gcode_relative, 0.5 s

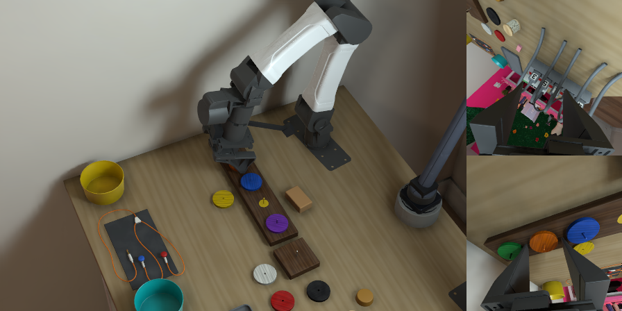R 270 -328 33, 25 -7 -97, 29 96 0, 62. L 302 336 143, 58 -41 -71, 14 90 -41, 75. Camera 939 675 1433, -36 -55 -75, -84 55 0

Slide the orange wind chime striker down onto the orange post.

T1 G91 G1 X2.6 Y0.0 Z47.5 A0.0 B-0.1 C0.1 S61.8
